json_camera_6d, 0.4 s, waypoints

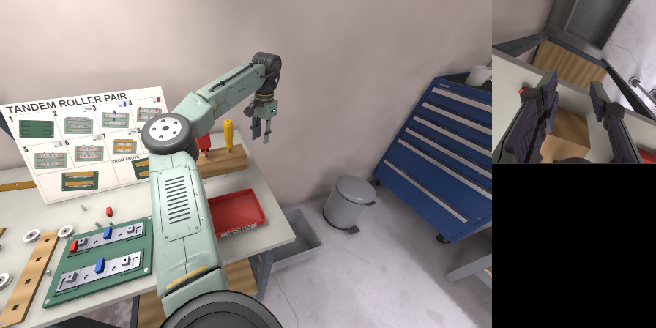R 58 -106 708, -1 74 67, 70 48 -52, 37. Base. Head -18 43. Camera 487, 0 -74 -68
{"arm": {"position": [0.058, -0.106, 0.708], "rotation": [0.712, -0.469, 0.523, 0.702, 0.481, -0.525], "gripper": 0.037}, "base": [0.000, 0.000, 0.000], "head": [-0.313, 0.742]}

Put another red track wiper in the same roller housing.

{"arm": {"position": [-0.026, -0.125, 0.730], "rotation": [0.999, -0.032, 0.043, 0.053, 0.676, -0.735], "gripper": 0.037}, "base": [0.000, 0.000, 0.000], "head": [-0.313, 0.742]}
